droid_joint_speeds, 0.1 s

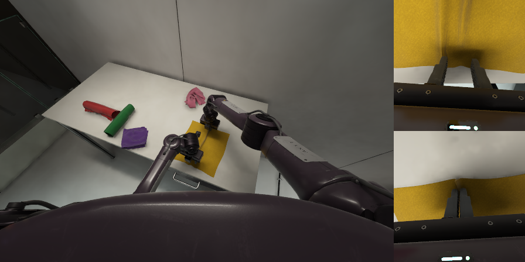R joints 60 -3 -83 20 -57 -23 -49, 604 -84 895, 14 -7 -99, -45 -89 0, 2. L joints 4 -2 -22 86 -59 -90 55, 385 26 918, 0 0 -100, -45 -89 0, 40. Torso joints 945. Base. Head 0 58. Camera 123 0 1642, 53 0 -85, 0 -100 0

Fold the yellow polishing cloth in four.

[0.00, 0.00, 0.00, 0.00, 0.00, 0.00, 0.00, 0.97, 0.01, 0.04, -0.04, -0.02, 0.02, 0.05, 0.02, 0.64, 0.000, 0.000, 0.000, 0.00, 0.00, 0.00]
